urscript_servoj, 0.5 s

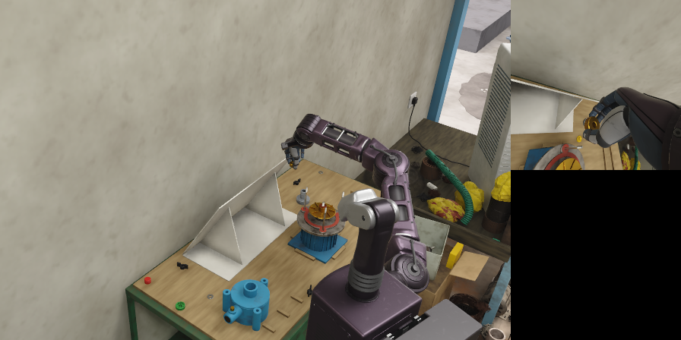R joints 117 42 -115 65 84 -66 38, 641 -328 317, -3 -9 -100, 96 -29 0, 19, tips 13 22 104, 18 53 105, 3 54 106, -11 48 102, -24 50 92. Torso joints 742. Base. Camera -444 676 1238, 66 -52 -54, -60 -80 5
servoj([2.0438, 0.7379, -2.0158, 1.1266, 1.4688, -1.1511, 0.6710])
rq_move(196)
set_thumb([0.013, 0.022, 0.104])
set_index([0.018, 0.053, 0.105])
set_middle([0.003, 0.054, 0.106])
set_ring([-0.011, 0.048, 0.102])
set_little([-0.024, 0.050, 0.092])
set_torso([0.742])
set_base([0.000, 0.000, 0.0000])

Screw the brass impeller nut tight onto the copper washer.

rq_move(243)
set_thumb([0.013, 0.034, 0.102])
set_index([0.018, 0.048, 0.103])
set_middle([0.003, 0.048, 0.104])
set_base([0.000, -0.001, -0.0089])
